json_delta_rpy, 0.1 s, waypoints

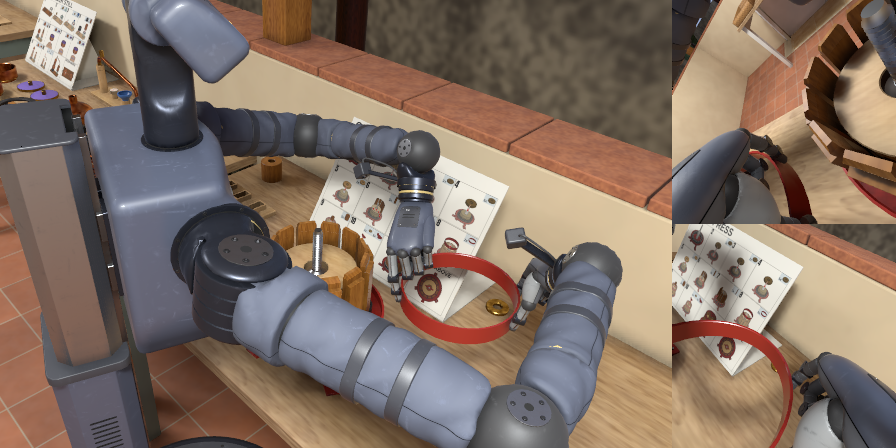R 535 -207 182, -22 24 -94, 73 69 1, 43, tips 7 9 123, 12 90 125, 6 44 66, -10 40 59, -21 40 53. L 407 -78 180, 16 -16 -97, 72 70 0, 42, tips 24 -10 125, 20 -89 126, 6 -43 65, -10 -41 58, -21 -40 53. Base. Camera -74 -744 833, 37 74 -56, 90 -42 4

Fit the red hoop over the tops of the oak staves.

{"right": {"position": {"x": -50.3, "y": 32.8, "z": 76.1}, "rotation": {"roll": 0.4, "pitch": 1.1, "yaw": 1.0}, "grip": 0.30, "thumb": {"thumb_x": 8.2, "thumb_y": 7.3, "thumb_z": 0.5}, "index": {"index_x": 3.9, "index_y": -14.0, "index_z": 0.7}, "middle": {"middle_x": 0.0, "middle_y": 1.0, "middle_z": -3.4}, "ring": {"ring_x": 0.0, "ring_y": 1.5, "ring_z": -2.8}, "little": {"little_x": 0.2, "little_y": 0.8, "little_z": -1.3}}, "left": {"position": {"x": -39.6, "y": 24.1, "z": 77.5}, "rotation": {"roll": -0.4, "pitch": -0.2, "yaw": 0.3}, "grip": 0.28, "thumb": {"thumb_x": -7.7, "thumb_y": -7.3, "thumb_z": -0.2}, "index": {"index_x": -3.8, "index_y": 12.1, "index_z": -0.1}, "middle": {"middle_x": 0.0, "middle_y": -1.0, "middle_z": -2.6}, "ring": {"ring_x": -0.1, "ring_y": -0.3, "ring_z": -0.6}, "little": {"little_x": 0.3, "little_y": -0.2, "little_z": -0.3}}, "base": {"forward": -0.1, "left": 0.0, "turn_left": 0.0}}
